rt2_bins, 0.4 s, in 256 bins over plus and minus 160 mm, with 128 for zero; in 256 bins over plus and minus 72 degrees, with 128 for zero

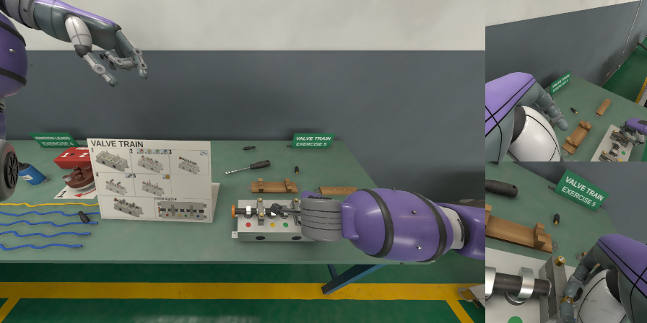R 375 -182 109, 4 -2 -100, 89 -46 5, 1, tips 17 35 107, 18 56 109, 6 45 63, -10 43 56. L 461 224 488, -40 -49 -77, -77 64 0, 25, tips 15 -19 125, 15 -75 125, 6 -43 74, -10 -40 66. Base. Head 0 42. Camera 117 0 575, 74 0 -67, 0 -100 0

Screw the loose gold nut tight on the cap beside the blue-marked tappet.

0 129 129 128 128 129 181 238 128 123 129 127 134 128 128 128 130 128 127 129 128 128 128 128 128 128 189 128 128 128 128 128 128 128 128 128 128 128 128 128 128 128 128 128
